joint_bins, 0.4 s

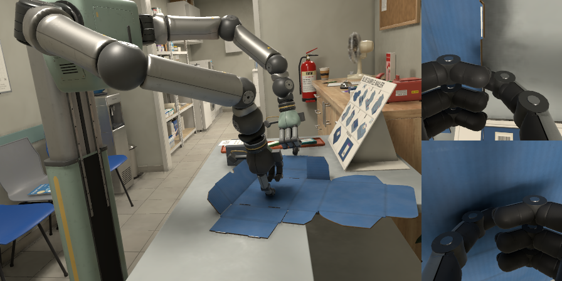R joints 68 23 -93 73 -53 -7 47, 596 -33 18, 12 33 -93, 3 94 34, 0, tips 0 1 144, 23 11 108, 0 11 108, -23 11 108. L joints 90 40 -125 80 -41 7 38, 616 274 44, 17 -18 -97, 11 98 -16, 0, tips 0 -7 141, 23 -11 108, 0 -11 108, -23 -11 108. Torso joints 828. Base. Camera 826 -962 393, -38 90 -22, 92 37 -10

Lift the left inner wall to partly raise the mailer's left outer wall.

128 128 128 130 129 126 129 13 128 128 128 128 128 128 128 128 128 128 128 128 119 123 127 117 132 125 125 0 128 131 129 128 128 128 128 128 128 128 128 128 128 128 128 128
